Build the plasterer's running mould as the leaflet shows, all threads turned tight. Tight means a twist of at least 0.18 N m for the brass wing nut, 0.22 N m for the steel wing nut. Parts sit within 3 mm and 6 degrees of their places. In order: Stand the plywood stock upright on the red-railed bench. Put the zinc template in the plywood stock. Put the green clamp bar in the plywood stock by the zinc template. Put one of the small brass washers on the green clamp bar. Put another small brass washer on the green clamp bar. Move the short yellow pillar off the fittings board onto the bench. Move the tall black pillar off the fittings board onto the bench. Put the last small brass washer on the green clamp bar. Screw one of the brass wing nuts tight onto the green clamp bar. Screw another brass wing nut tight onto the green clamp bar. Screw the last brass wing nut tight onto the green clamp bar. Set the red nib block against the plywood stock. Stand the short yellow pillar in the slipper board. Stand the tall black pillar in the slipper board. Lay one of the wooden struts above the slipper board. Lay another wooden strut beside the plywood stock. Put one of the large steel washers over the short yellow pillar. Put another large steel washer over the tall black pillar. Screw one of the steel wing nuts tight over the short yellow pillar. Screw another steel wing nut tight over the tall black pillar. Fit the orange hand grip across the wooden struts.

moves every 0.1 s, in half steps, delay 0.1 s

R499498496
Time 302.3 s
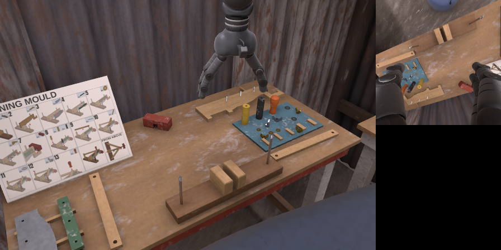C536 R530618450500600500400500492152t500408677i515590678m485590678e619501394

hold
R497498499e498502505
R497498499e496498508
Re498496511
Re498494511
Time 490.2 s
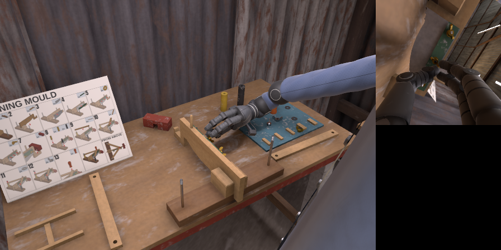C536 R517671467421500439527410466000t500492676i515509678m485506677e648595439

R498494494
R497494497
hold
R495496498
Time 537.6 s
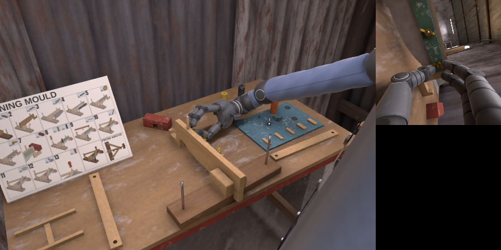C536 R502675481417502444475409534012t500482677i515517678m485517678e633600442

R499496498
hold
hold
hold
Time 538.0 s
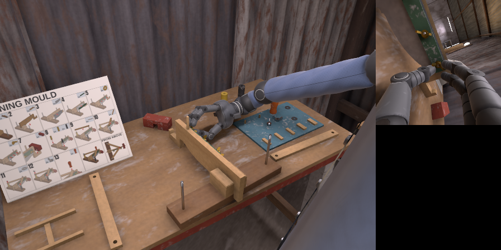C536 R502676481417502444474410535012t500482676i515517678m485517678e633600442

hold
Rt500500501
hold
hold
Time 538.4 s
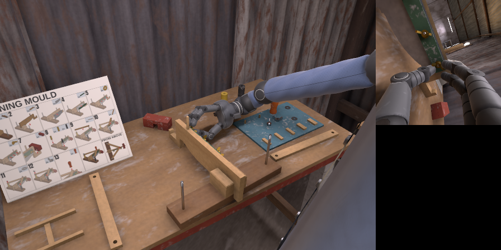C536 R502676481417502444474410535012t500482677i515517678m485517678e633600442

R499496496499500498500
hold
hold
hold
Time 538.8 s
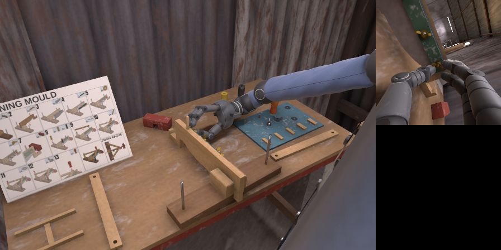C536 R502676481417502444474410535012t500482677i515517678m485517678e633599442

hold
hold
Rt500500499
hold
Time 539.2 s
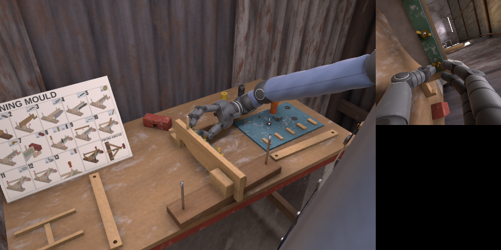C536 R502676481417502444474410535012t500482677i515517678m485517678e633599442

hold
hold
Ri500499501
hold
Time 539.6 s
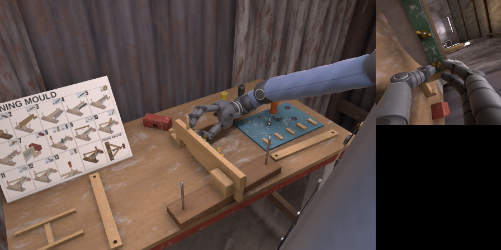C536 R502675481417502444474410535012t500482676i515516678m485517678e633600442

hold
R501498497480500486500
R501500497462500475500i500500499
R499500496472500480500
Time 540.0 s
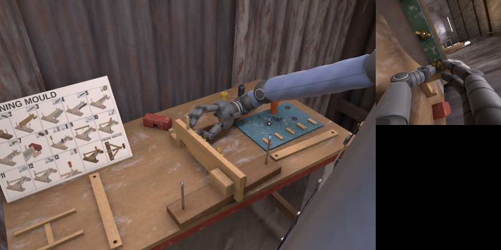C536 R502676481417502444466419547012t500482676i515516679m485517678e633600442

Rt500501500
R501496497t500501501
R501496497500500500500
hold
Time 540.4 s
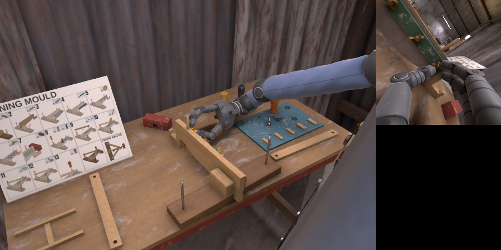C536 R503676481417502444463422551012t500482677i515517678m485517678e632600442

hold
hold
hold
Rt500500499
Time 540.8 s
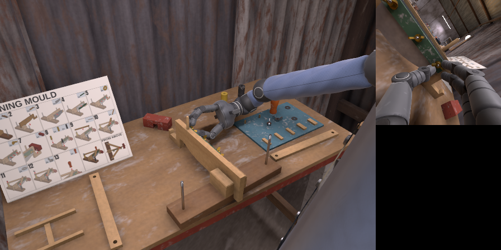C536 R503676481417502444463422551012t500482677i515517678m485517678e632600442

hold
hold
hold
hold
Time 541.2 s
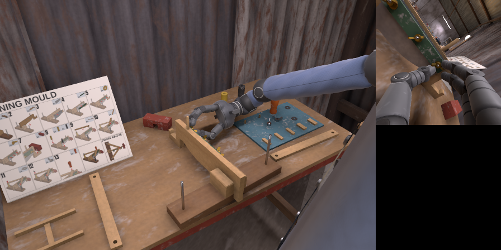C536 R502676480417502444463422551012t500482676i515516678m485517678e632600442

hold
hold
hold
hold
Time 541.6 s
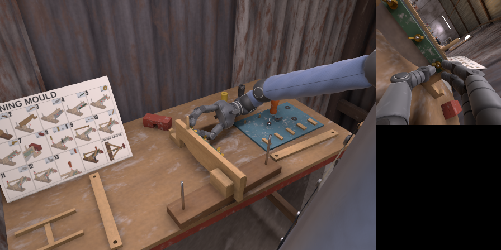C536 R502676480417502444463422551012t500482676i515516678m485517678e632600442

hold
hold
hold
hold
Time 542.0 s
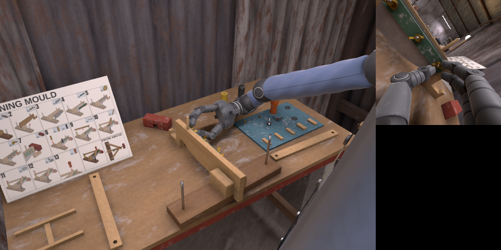C536 R502676480417502444463422551012t500482676i515516678m485517678e632600442

hold
hold
R501498496478500486500t500501500e492502501
R501500496461500473500
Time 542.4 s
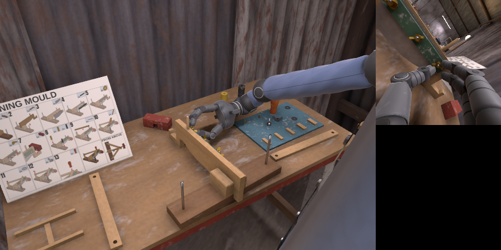C536 R502676481417502444463423552012t500482676i515516678m485517678e632600442

R501498496472500480500
hold
R499496498499502498500
hold
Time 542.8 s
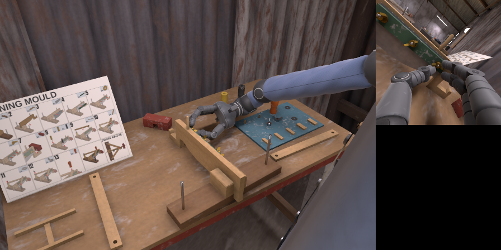C536 R503676480417502444455438564012t500482677i515517678m485517678e633600442

R501496497500500500500
hold
hold
R499496496
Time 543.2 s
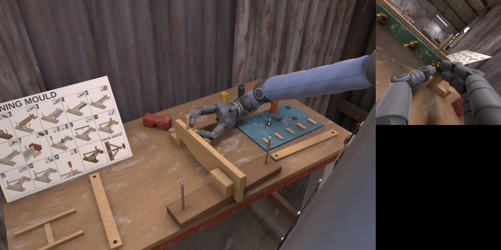C536 R503676480417502444455438564012t500482677i515517678m485517678e633600442

hold
hold
hold
hold
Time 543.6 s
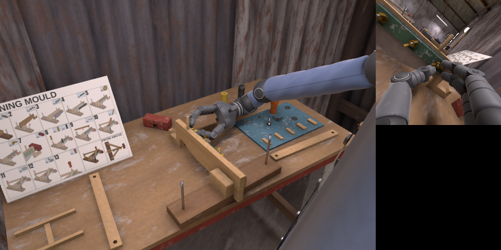C536 R503676480417502444455438564012t500482677i515517678m485517678e633600442

R501498496480500486500
R501498496461500473500
R501498496470500481500
R499498496489500493500
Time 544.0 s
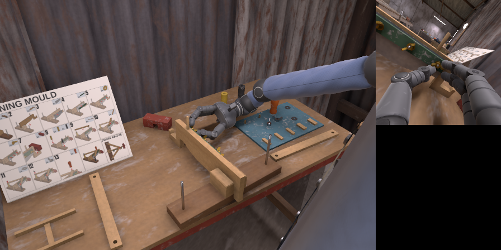C536 R503677480417502444449457574012t500482677i515517678m485517678e632602442

R499496496
hold
hold
R501498496480500486500
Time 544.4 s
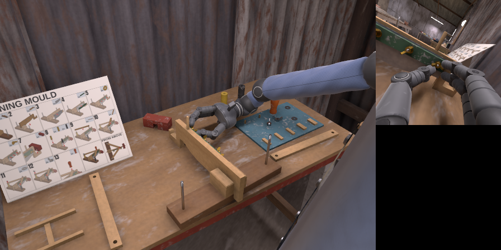C536 R503677480417502444448458574012t500482677i515517678m485517678e632602442

R501498496463502473500
R501496496472502480500
R501496496489500493500
hold
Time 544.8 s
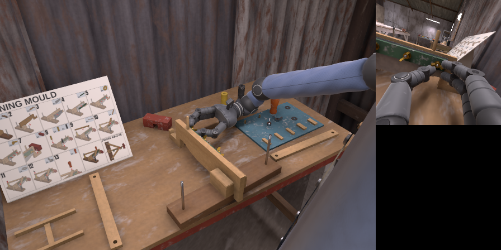C536 R503677480417502444445479581012t500482677i515517678m485517678e631603441

hold
hold
hold
hold
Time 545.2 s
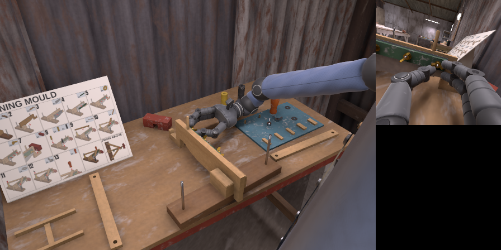C536 R503677480417502444445479581012t500482677i515517678m485517678e631603441

hold
hold
Rt500500499
hold
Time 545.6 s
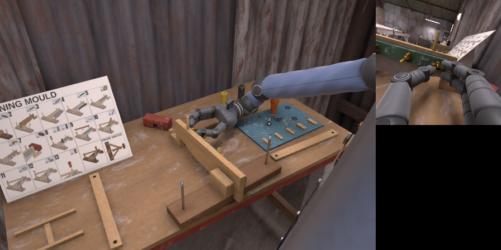C536 R503677480417502444445479581012t500482677i515517678m485517678e631603441

hold
R501496496480500486500
R501496496461500473500t500500501
R501496496472500480500
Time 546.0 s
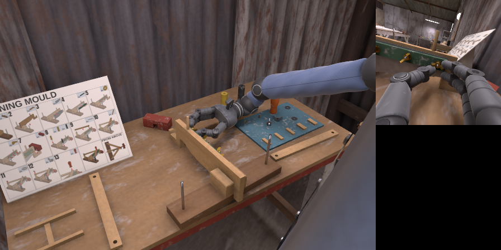C536 R503677479417502444444491582012t500482676i515517678m485517678e630604441

R501496496489500493500i500499500m500499500
Rt500501500
hold
hold
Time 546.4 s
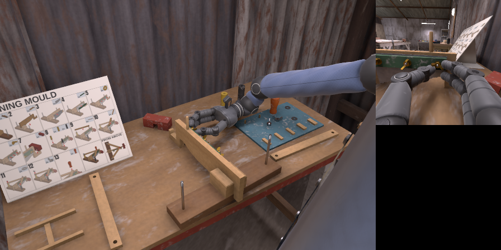C536 R503677479417502444444502583012t500482677i515516678m485516678e630604441

hold
hold
hold
hold
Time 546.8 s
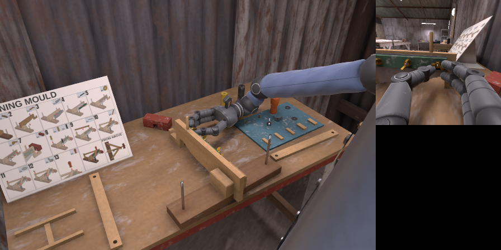C536 R503677479417502444444502583012t500482677i515516678m485516678e630604441

hold
hold
hold
hold
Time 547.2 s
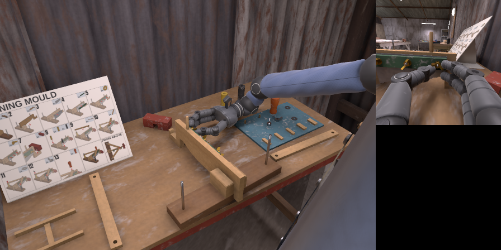C536 R503677479417502444444502583012t500482677i515516678m485516678e630604441

hold
hold
hold
hold
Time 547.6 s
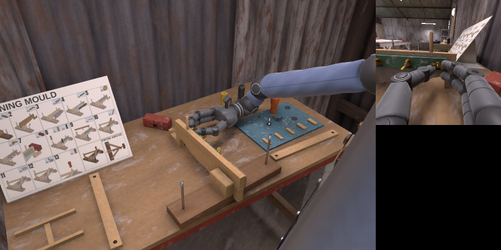C536 R503677479417502444444502583012t500482677i515516678m485516678e630604441

hold
hold
hold
hold
